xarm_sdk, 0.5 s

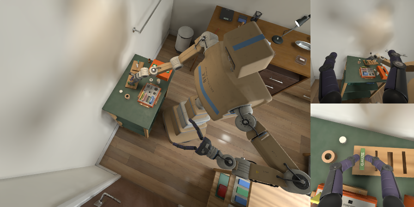R 582 -355 894, 54 -24 -81, -41 -91 0, 12, tips 0 -15 146, 0 14 147. L 358 258 1345, 66 -75 -7, -68 -63 37, 126, tips 0 75 146, 0 -74 147. Base. Camera 550 333 2075, -11 -34 -94, -97 22 4
right.set_servo_cartesian([581.6, -354.9, 894.5, -179.8, -36.0, -24.4])
right.set_gripper_position(82)
right.move_thumb(0.0, -14.6, 146.0)
right.move_index(0.0, 14.2, 146.7)
left.set_servo_cartesian([358.4, 258.5, 1344.7, 100.6, -68.0, 31.2])
left.set_gripper_position(850)
left.move_thumb(0.0, 74.6, 146.0)
left.move_index(0.0, -74.1, 146.5)
base.move(0.0, 0.0, 0.0)

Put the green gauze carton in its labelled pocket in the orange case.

right.set_servo_cartesian([581.7, -355.2, 889.3, -180.4, -36.1, -25.3])
right.set_gripper_position(143)
right.move_thumb(0.0, -19.6, 146.0)
right.move_index(0.0, 19.2, 146.7)
left.set_servo_cartesian([358.4, 258.1, 1344.7, 100.7, -68.1, 31.1])
base.move(0.1, -0.2, 0.0)
